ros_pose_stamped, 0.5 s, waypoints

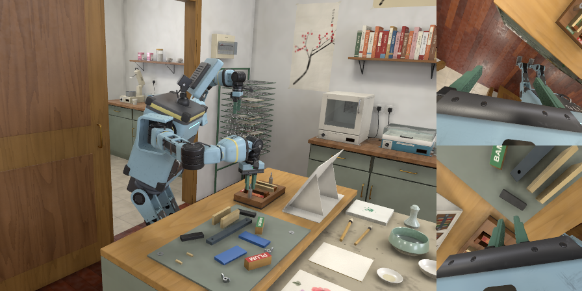R 510 -248 144, 0 0 -100, -82 -57 0, 20. L 304 373 402, 0 0 -100, 0 -100 0, 110. Base. Camera 716 -1746 742, -23 94 -26, 97 25 4
right_pose: {position: {x: 0.5096, y: -0.2481, z: 0.1438}, orientation: {x: -0.886, y: 0.463, z: 0.002, w: 0.001}}
right_gripper: {position: 0.0202}
left_pose: {position: {x: 0.3044, y: 0.3730, z: 0.4018}, orientation: {x: 1.000, y: 0.000, z: 0.001, w: 0.000}}
left_gripper: {position: 0.1100}
base: {forward: 0.0000, left: 0.0000, turn_left: 0.000}

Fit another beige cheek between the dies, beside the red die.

right_pose: {position: {x: 0.4948, y: -0.2794, z: 0.1272}, orientation: {x: -0.980, y: 0.198, z: 0.001, w: 0.000}}
right_gripper: {position: 0.0281}
left_pose: {position: {x: 0.3046, y: 0.3729, z: 0.4017}, orientation: {x: 1.000, y: 0.000, z: 0.001, w: 0.000}}
